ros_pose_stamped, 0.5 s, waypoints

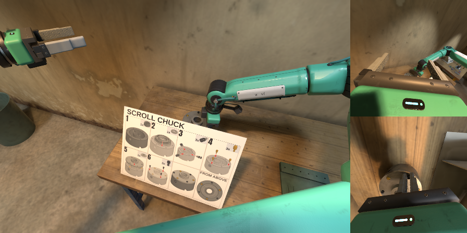R 540 -251 84, 0 0 -100, -96 28 0, 8. L 577 149 508, 43 -90 -7, -89 -44 14, 110. Base. Camera 131 -15 687, 63 -12 -76, -19 -98 0
right_pose: {position: {x: 0.5400, y: -0.2513, z: 0.0839}, orientation: {x: -0.601, y: 0.799, z: 0.000, w: 0.003}}
right_gripper: {position: 0.0083}
left_pose: {position: {x: 0.5765, y: 0.1494, z: 0.5082}, orientation: {x: 0.646, y: -0.345, z: 0.551, w: 0.401}}
left_gripper: {position: 0.1100}
base: {forward: 0.0000, left: 0.0000, turn_left: 0.000}

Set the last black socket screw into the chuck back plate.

right_pose: {position: {x: 0.5403, y: -0.2496, z: 0.0846}, orientation: {x: -0.697, y: 0.717, z: 0.001, w: 0.004}}
right_gripper: {position: 0.0233}
left_pose: {position: {x: 0.5766, y: 0.1497, z: 0.5082}, orientation: {x: 0.645, y: -0.345, z: 0.551, w: 0.401}}
base: {forward: 0.0000, left: 0.0001, turn_left: 0.000}
